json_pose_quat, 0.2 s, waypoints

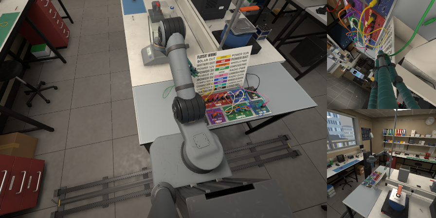R 564 -155 1060, -23 -72 -65, 20 62 -76, 16. Base. Camera 2 158 1709, 46 -8 -89, -17 -98 0
{"arm": {"position": [0.564, -0.155, 1.060], "rotation": [0.065, -0.143, -0.897, 0.413], "gripper": 0.016}, "base": [0.000, 0.000, 0.000]}

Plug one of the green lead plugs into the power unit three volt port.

{"arm": {"position": [0.555, -0.189, 1.069], "rotation": [0.093, -0.238, -0.902, 0.348], "gripper": 0.010}}
